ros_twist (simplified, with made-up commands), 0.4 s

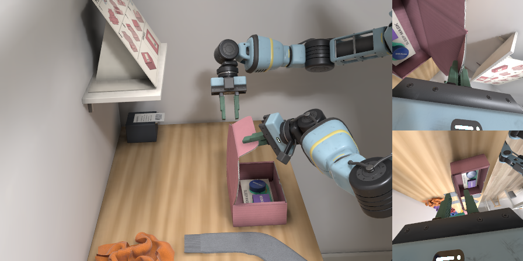R 568 -297 988, -1 58 -82, -100 -1 0, 30. L 532 -64 1014, 77 -49 -41, 47 1 88, 2. Base. Camera 656 1286 1716, 1 -90 -44, -100 1 -5

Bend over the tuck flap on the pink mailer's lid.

right_twist: {linear: {x: 0.000, y: 0.000, z: 0.000}, angular: {x: 0.00, y: 0.00, z: 0.00}}
right_gripper: {position: 0.030}
left_twist: {linear: {x: -0.011, y: 0.000, z: -0.036}, angular: {x: 0.00, y: -1.10, z: 0.01}}
left_gripper: {position: 0.000}
cmd_vel: {linear: {x: 0.000, y: 0.000}, angular: {z: 0.000}}
